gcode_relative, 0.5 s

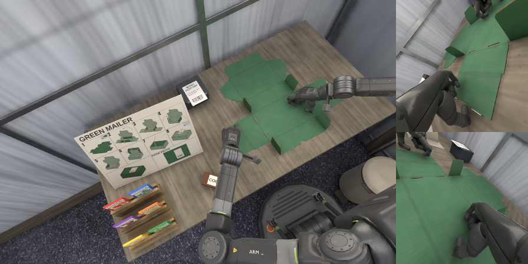R 488 -112 -1, -8 12 -99, 86 51 0, 29, tips 15 16 107, 16 78 107, 6 44 74, -10 40 66, -21 39 59. L 501 233 1, 24 6 -97, -74 65 -14, 29, tips 15 -16 107, 16 -78 107, 6 -44 74, -10 -40 66, -22 -39 59. Base. Camera 178 431 1008, 39 -8 -92, -44 -89 -11

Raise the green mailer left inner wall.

T1 G91 G1 X0.6 Y-0.5 Z-0.4 A0.0 B0.0 C0.0 S29.9
T2 G91 G1 X0.6 Y-7.9 Z30.0 A0.0 B0.0 C0.0 S29.8
